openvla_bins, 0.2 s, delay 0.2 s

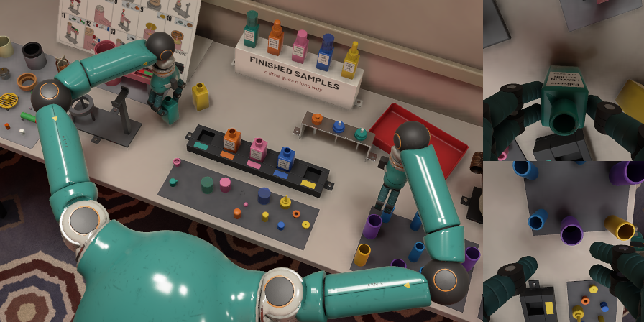R 351 82 1558, -3 55 83, -40 76 -52, 47, tips 0 -33 145, 12 31 147, -12 31 147. L -205 -160 1829, -1 55 84, 69 -60 40, 33, tips 0 26 145, 12 -24 146, -12 -24 146. Base. Camera 1520, 2 -55 -84

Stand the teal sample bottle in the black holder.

128 128 128 128 128 128 96 128 128 128 128 128 128 128 128 128 146 134 114 130 83 60 36 128 128 128 128 128 128 128 128 128 128 128 128
